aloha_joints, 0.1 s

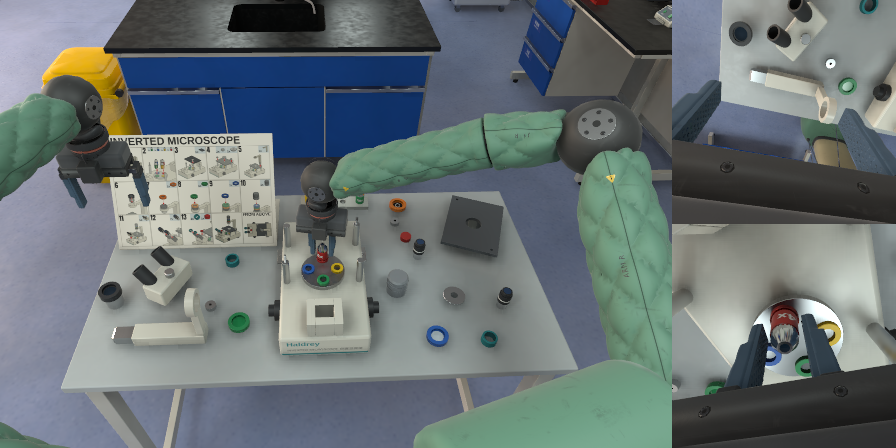R joints 120 4 -121 93 -59 63 84, 724 183 117, 0 0 -100, -19 -98 0, 33. L joints -16 118 23 100 117 -90 19, 669 586 338, 0 0 -100, 0 -100 0, 110. Torso joints 578. Camera -24 206 950, 71 -5 -71, -6 -100 2
[-0.273, 2.064, 0.398, 1.741, 2.046, -1.567, 0.336, 1.00, 2.086, 0.070, -2.117, 1.623, -1.023, 1.101, 1.465, 0.30, 0.578]

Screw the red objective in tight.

[-0.273, 2.064, 0.398, 1.741, 2.046, -1.567, 0.336, 1.00, 2.046, 0.092, -2.065, 1.626, -1.090, 1.142, 1.135, 0.30, 0.578]
